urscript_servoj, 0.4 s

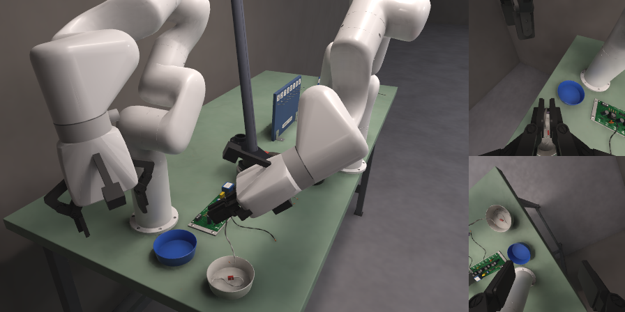R joints -52 -43 18 152 21 71 -50, 313 -445 227, 9 10 -99, 8 -99 -9, 89. L joints 36 27 20 104 69 44 -114, 335 -256 190, -37 -75 -55, -90 44 0, 7. Camera 838 -482 594, -79 40 -47, 45 89 0
servoj([-0.9064, -0.7508, 0.3176, 2.6469, 0.3661, 1.2359, -0.8753]) # right
rq_move(0) # right
servoj([0.6276, 0.4647, 0.3490, 1.8235, 1.2020, 0.7665, -1.9934]) # left
rq_move(234) # left

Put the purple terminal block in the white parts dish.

servoj([0.6122, 0.5493, 0.3673, 1.8455, 1.2653, 0.7186, -2.1228]) # left
rq_move(254) # left
